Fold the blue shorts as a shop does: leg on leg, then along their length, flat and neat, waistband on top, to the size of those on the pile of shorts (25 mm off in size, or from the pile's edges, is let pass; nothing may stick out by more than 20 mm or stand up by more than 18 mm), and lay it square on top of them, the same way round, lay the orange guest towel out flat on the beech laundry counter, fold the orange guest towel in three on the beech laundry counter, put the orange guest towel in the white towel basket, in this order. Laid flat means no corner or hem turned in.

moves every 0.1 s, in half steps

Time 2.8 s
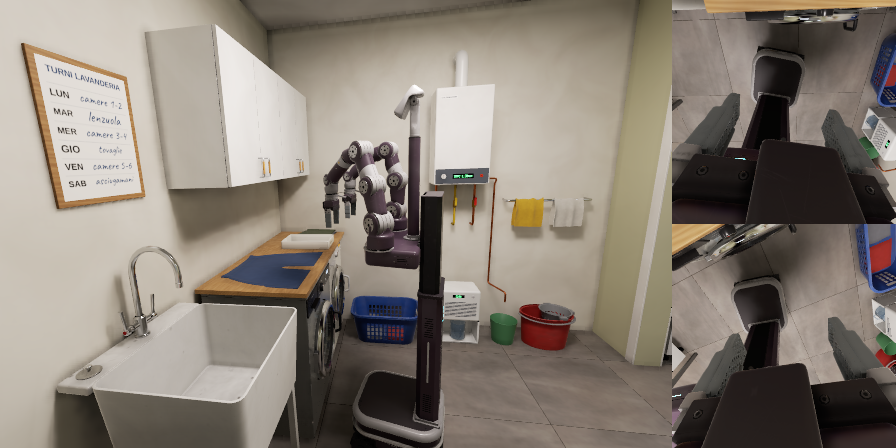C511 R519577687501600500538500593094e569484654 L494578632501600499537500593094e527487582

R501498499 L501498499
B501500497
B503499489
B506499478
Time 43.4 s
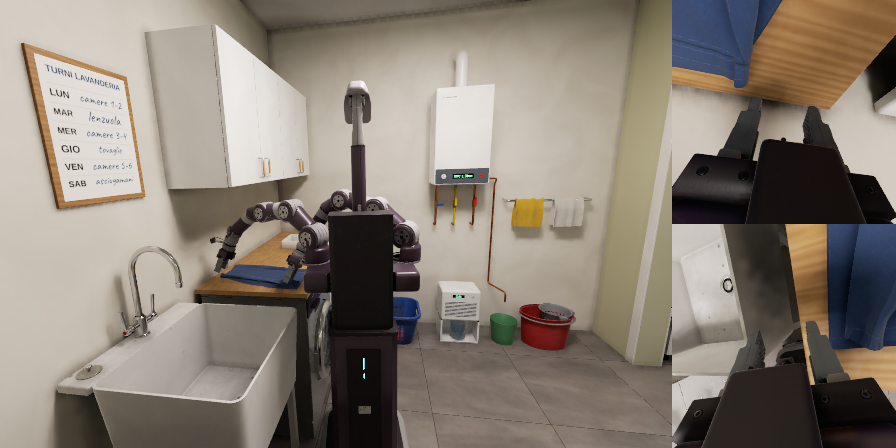C511 R436638593455587479516531594048e506539583 L339635636455589507484500401048e416551596

hold
hold
hold
R502498515501500499496 L524496503501486496504
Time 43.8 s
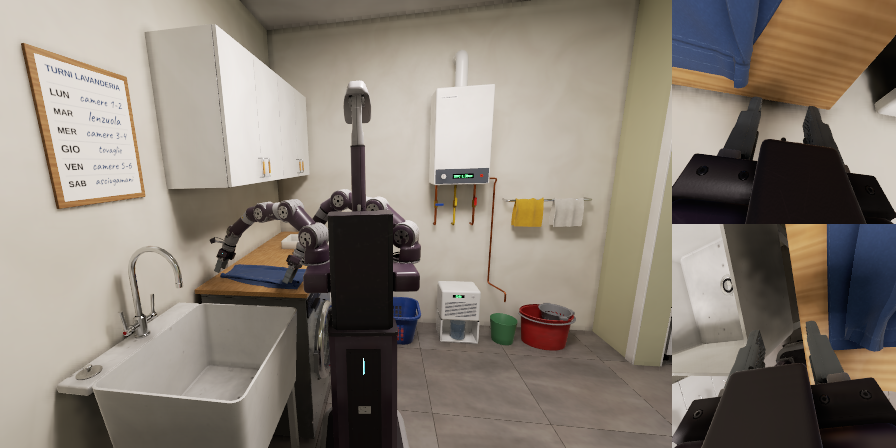C511 R436638593455587479516531594046e506539583 L339635636455589507485500401048e416551596

R502498534504500498492 L546496509504472493508
R502498542 L556498512504464490500
R502498542503500500496 L557500511505462488504
R499498540504498498500 L554498511505464488500
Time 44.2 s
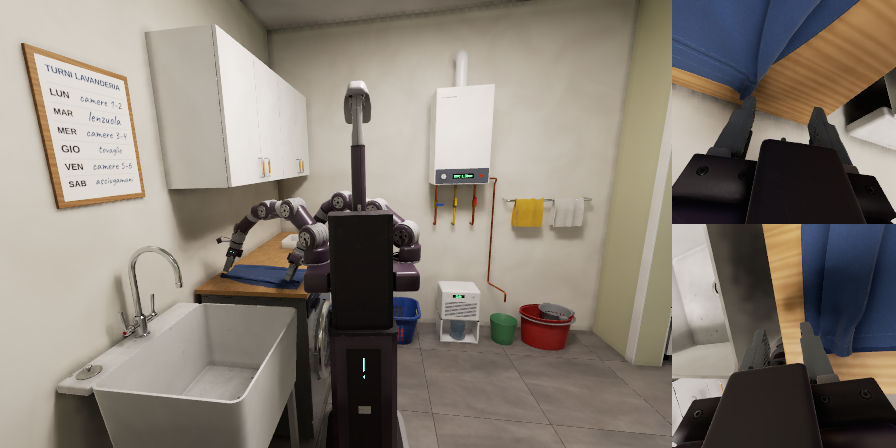C511 R436638603456588481516529595036e506541587 L350635639461592499510503401060e420549600

R498498538504498498495 L554498508504464487504
R499498534504500498500 L553500507504464487500
R499500534504500498496 L551498508505464488504
R499498534504500498500 L550498507505464488500
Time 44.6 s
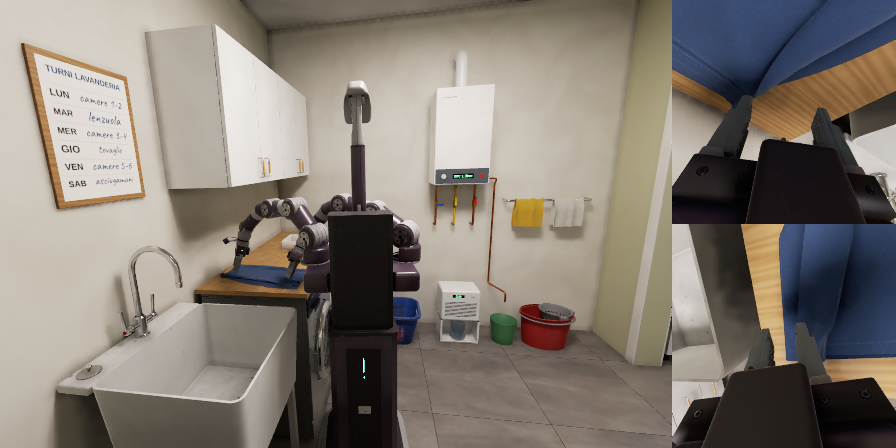C511 R435638610458589483515526595027e506544590 L361635641470595493535505407068e423548603

R499498531504500498496 L550500507505464488504
R497498530 L548500506504464487500
R499498528504500498496 L546500506504464487504
R499498526504500498500 L544500505505466488500
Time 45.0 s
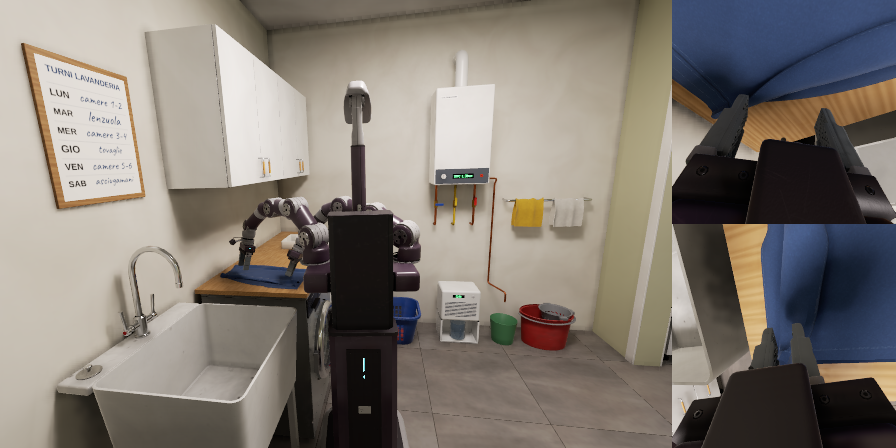C511 R434638617459590484515524596019e506547593 L370635643480597489559503419076e425548605

R497496524506500500496 L543500503505466488504
R497498521 L543500503506464487500
R497498521504500498497 L541500505505464488500
R496500523504500498500 L541502502505468491500
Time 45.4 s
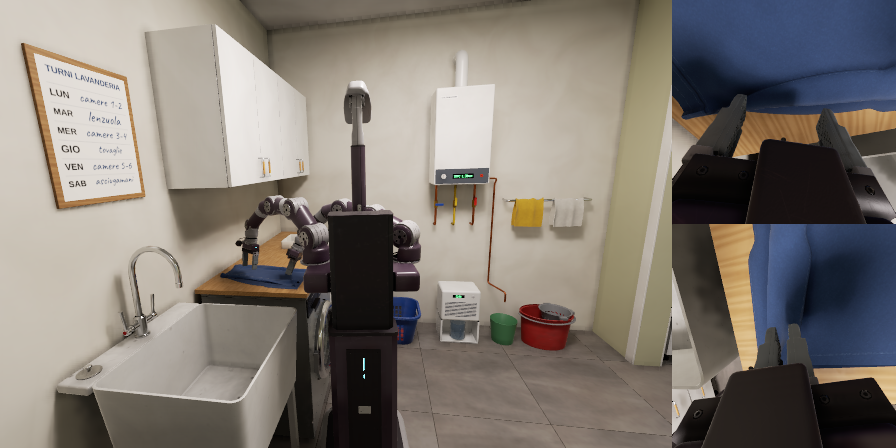C511 R433638622461591487515521597012e506551595 L378636644490599489577501437080e426545606

R494502522506500500500 L543506500507470493505
R495506520 L544510502507472495500
R494506519504502501496 L544514502508472497503
R494510519 L543518500508472497500
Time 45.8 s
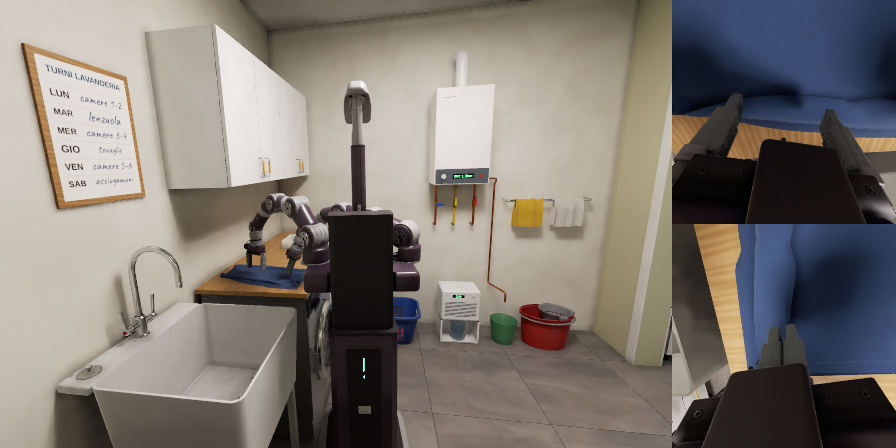C511 R431640627461591489516518597006e505555596 L387639645495600493589501455088e428542606

R492514517506500500500 L540518501508472497503
R492514515 L535520499507472495500
R495514512506500500494 L530520500507472495500
R498514509 L523520499507472495500
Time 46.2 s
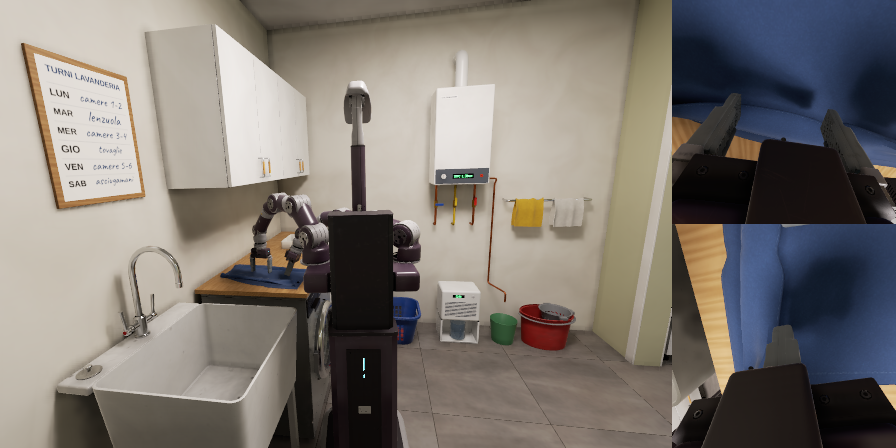C511 R430643630461592492516515598000e504562598 L394643645499600497596501474091e430542606

R499514504504500501500 L517520499508474497500
R500514500 L508518497505484497500
R501512496 L504516496503494500500
R501512493 L501516493
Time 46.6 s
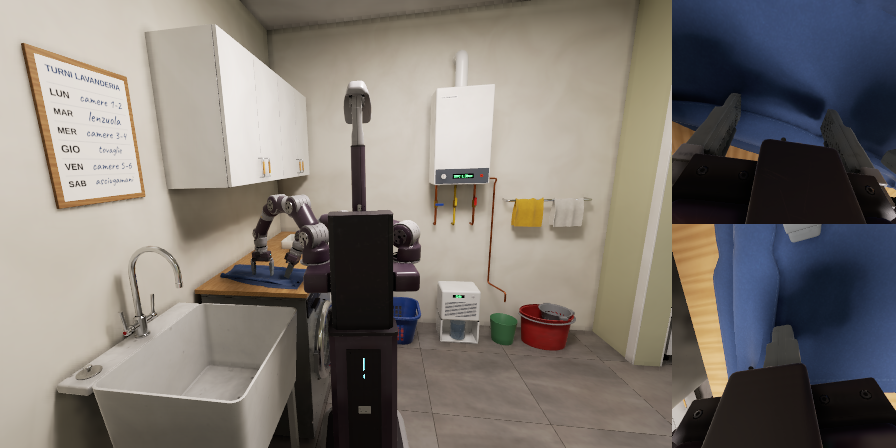C511 R429646631461592493516514598000e504565598 L395647645500600500599500484091e430544606

R502512491 L501516493
R501508493
hold
L503498497
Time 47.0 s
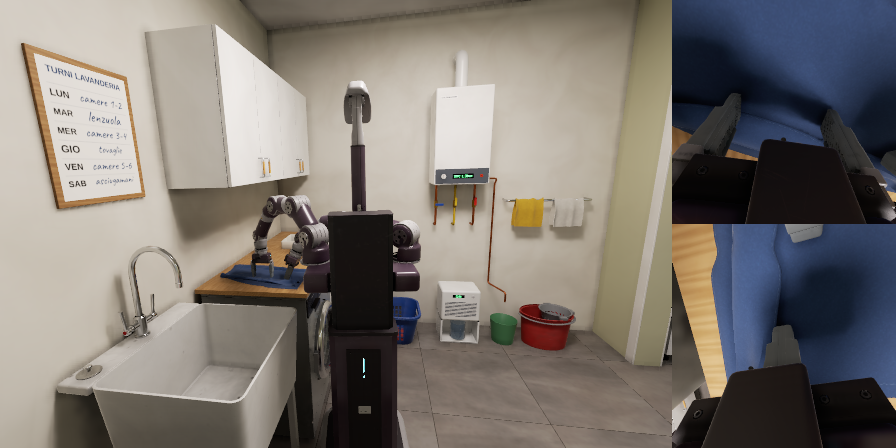C511 R429648630461592493516514598000e503566597 L395650644500600500599500484091e429545606

L503498497
R504498496 L501498496
R502498489499500499500 L501496487
R500498479497500500500 L499498477
R500498473497500500500 L497498473
